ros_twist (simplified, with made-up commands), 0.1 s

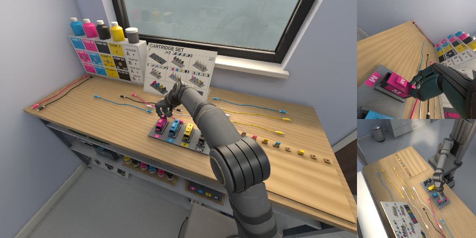R 440 431 76, 5 1 -100, 25 97 2, 6, tips 13 29 104, 20 47 105, 5 48 105. Base. Camera 15 188 553, 65 25 -72, 36 -93 0

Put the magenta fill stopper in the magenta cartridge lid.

twist: {linear: {x: 0.000, y: 0.000, z: 0.000}, angular: {x: 0.00, y: 0.00, z: 0.00}}
gripper: {position: 0.008}
thumb: {thumb_x: 0.000, thumb_y: -0.017, thumb_z: 0.001}
index: {index_x: 0.000, index_y: 0.017, index_z: 0.000}
middle: {middle_x: 0.000, middle_y: 0.017, middle_z: 0.000}
cmd_vel: {linear: {x: 0.000, y: 0.000}, angular: {z: 0.00}}
